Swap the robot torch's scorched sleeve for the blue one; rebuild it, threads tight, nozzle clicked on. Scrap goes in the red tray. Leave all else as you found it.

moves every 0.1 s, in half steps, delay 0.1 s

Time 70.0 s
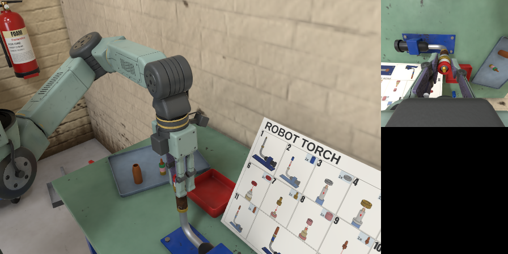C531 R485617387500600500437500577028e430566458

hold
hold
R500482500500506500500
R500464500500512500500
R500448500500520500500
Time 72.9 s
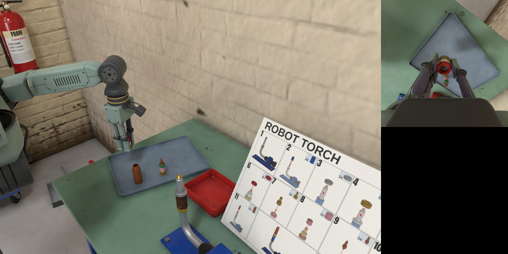C531 R438646468500600500544500590028e348597463

R500570500500526500500
R502552498500526500500
R502534498500524500500
R500524498500518498500
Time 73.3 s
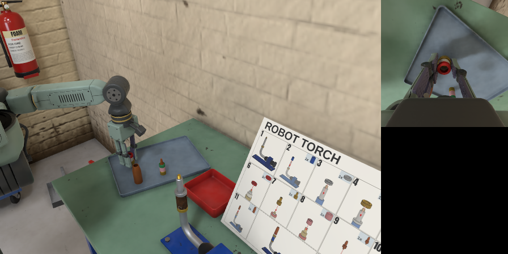C531 R438660468499600499560501580028e348602463

R500516500500510498518
R500508500500504500500
hold
hold
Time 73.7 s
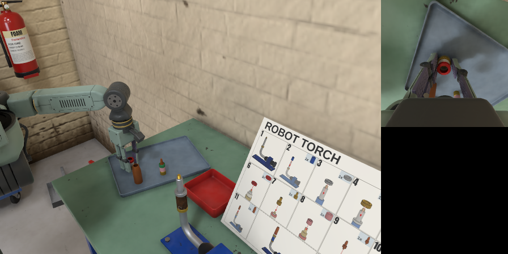C531 R438663468500600500565500576038e348604462

hold
hold
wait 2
R500482500500502500500
R500458500500506500500
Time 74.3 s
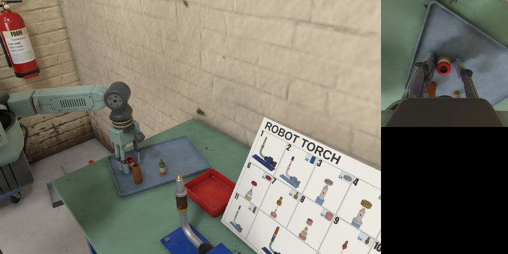C531 R438661468500600500565500576046e348603462

R500430498500510500500
R503410495500510500496
R511402480500510500500e515456507
R523404462500512500500e527446510
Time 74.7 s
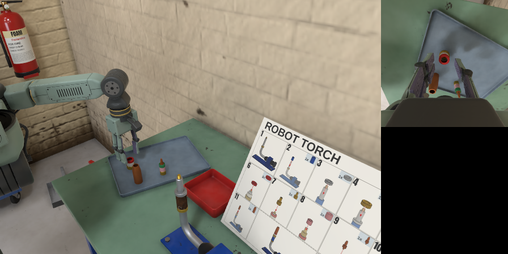C531 R439647467500600500570500572044e349594463

R535422440500512500500e537422508
R545436424500510500500e549418509
R552446413500510500500
R552452409498512500500
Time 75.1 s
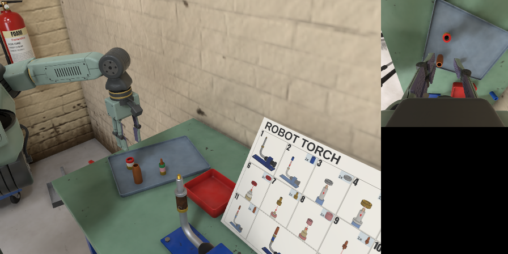C531 R446631454500600501575499566042e359580465

R552452409498512502500
R552452409498510502500
R555450407498510500500
R555450407498512500500e596472508
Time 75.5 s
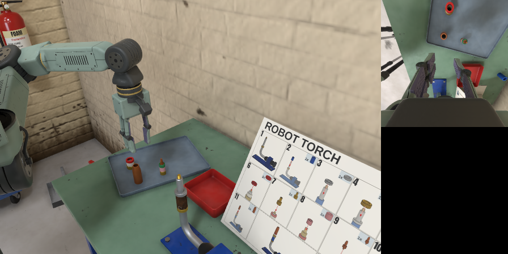C531 R457621435499600501580500560042e376570467

R552452409498512500500e600472501
R555452407498510500500
R554452409500510500500
R555454407498512500500e605466476
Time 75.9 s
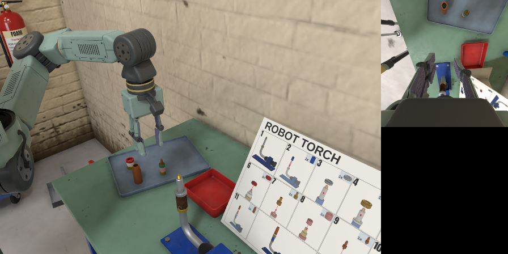C531 R468611416499600500585500553042e397562465

R556462404498512498500e617494478
R556472404498512498500e622506475
R549486416500510500500e601498469
R542496429500510500500
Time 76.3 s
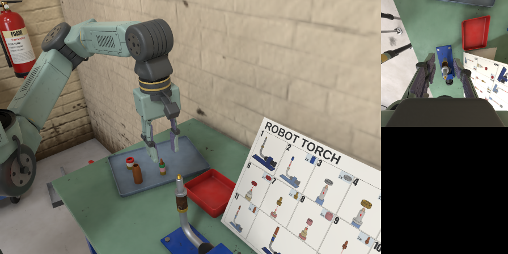C531 R480603397500600500589500546042e421560460

R529514451498510500500
R519528467498512498500
R510548484498512498500
R503560497500512500500
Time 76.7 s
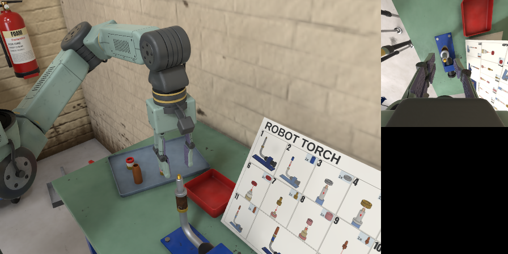C531 R485607387500600500592500538042e429561456

R500564500500512500500
R500556500500510500500
R500538500498506500500
R500524502500504500500
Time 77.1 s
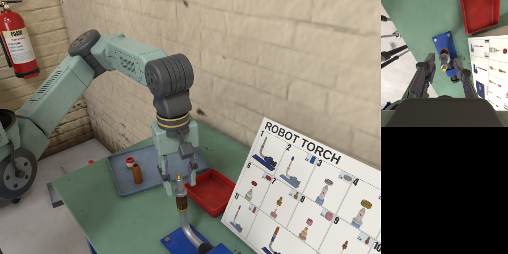C531 R485619387500600500595500531042e431567458

hold
hold
hold
R500500500498500500474
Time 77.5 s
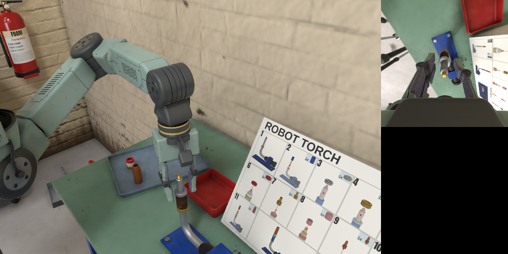C531 R485621387500600500595500530042e431567459

hold
hold
hold
hold
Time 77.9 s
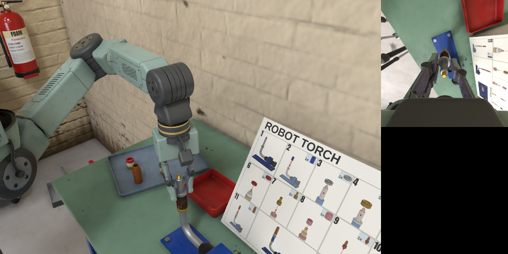C531 R485621387500600499595500530027e430568459

hold
hold
hold
hold
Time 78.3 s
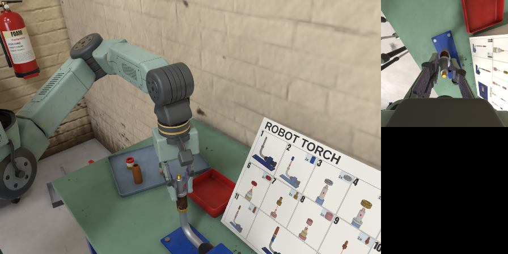C531 R485621387500600499595501530026e430567459

hold
R500482500500502498500
R500462500500506498500
R500442500502508500500
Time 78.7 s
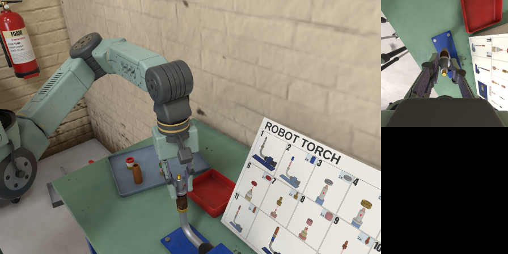C531 R485617387501600500596499529026e430566459

R500432502502510502500
R498438508500512502500
R494452517500512500500
R488474536500512500500
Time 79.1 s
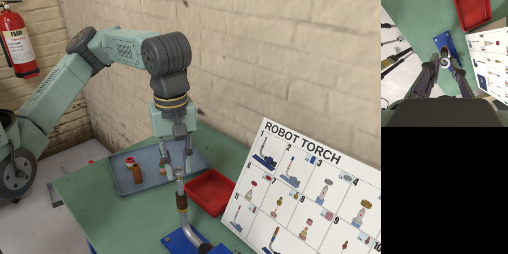C531 R485605389500600500598500521026e429563457

R482490555500512500500
R475506578500510500500
R471514598500510500500
R470526602500512500500e411522534
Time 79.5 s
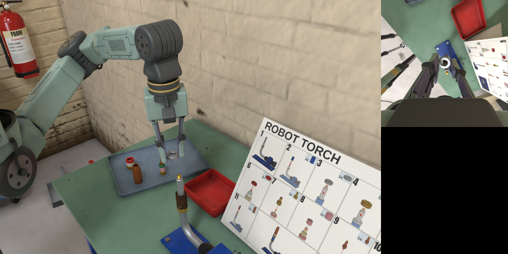C531 R479606407501600499599500512026e417569465

R468536602502512502500e408520529
R468542602502510500500e406516521
R468544602502510500500e406518517
R468544602502512500500e414520510
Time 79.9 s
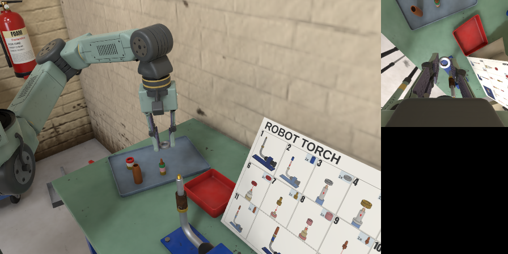C531 R474613425500600500600500505026e398573470

R468544602502512500500e413510504
R468546602500512500500e422516500
R470544602500512500500e432528502
R468546600500510500500
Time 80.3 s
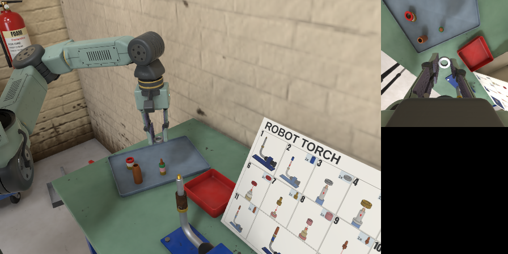C531 R467623446500600499600500496026e381578470

R468544600502510500500
R468546600502512500500
R472546594502512500500
R476556583502512500500
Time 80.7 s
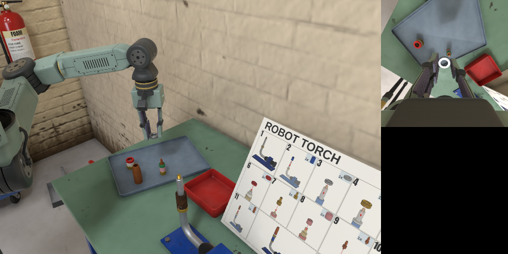C531 R460632466500600499599500488026e372586471

R479568567502510500500
R487580540502510500500
R496588520502512498500
R499586506502512498500
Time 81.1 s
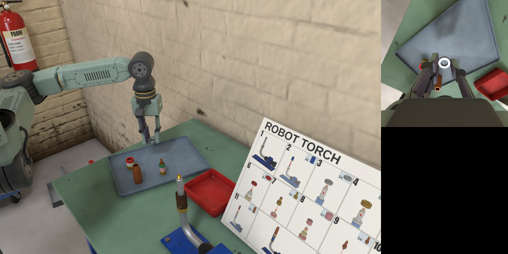C531 R457648476500600500598500480026e368595470

R500574502500512500500
R500556500500510500500
R500540498500510500500
R500526498500508500500
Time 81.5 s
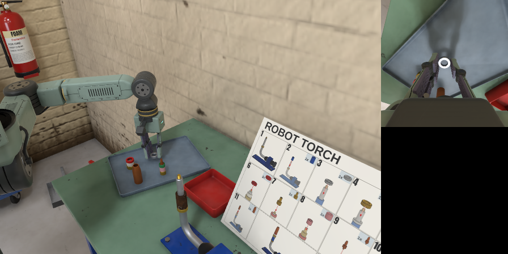C531 R457661476500600500596500472026e367601470

R500516500500504500518
hold
R500502500
hold
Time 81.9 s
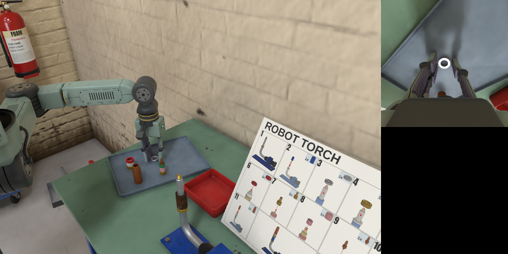C531 R457663476500600500596500471040e367602470

hold
hold
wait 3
R500482500500504500500
R500460500500506500500
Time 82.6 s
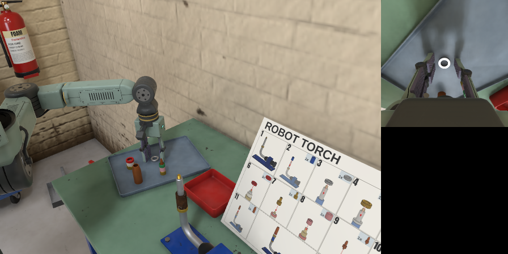C531 R457662476500600500595500470044e367602470

R500430498500508500500
R501412494500510500495
R506400481500512500500e512454501
R512404462500512500500e516460501
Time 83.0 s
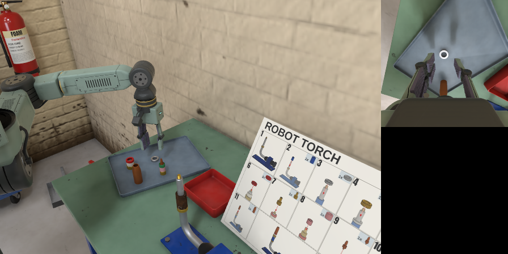C531 R458645475500600500593500463041e368593470

R520422437500510500500
R526434418500510500500
R530446406498510502500e537434498
R532450400498512502500e542426495
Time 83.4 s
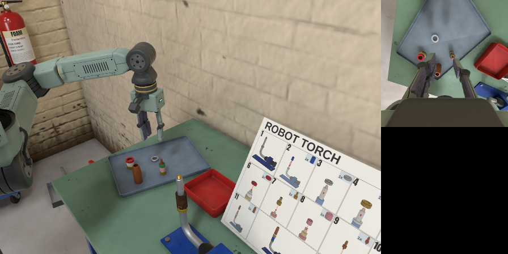C531 R463630459500600501590500456039e374583471

R532452400498512500500e548440494
R532452400498510500500e556458496
R532452400498510500500
R532452400498510500500
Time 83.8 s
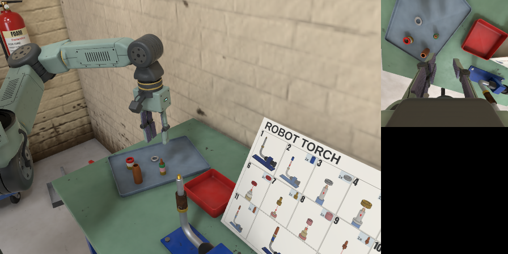C531 R469620439500600500586500450039e385572469

R532450398498512500500e577472492
R532452398500512500500e584474489
R532452398500510500500
R532454398498510500500
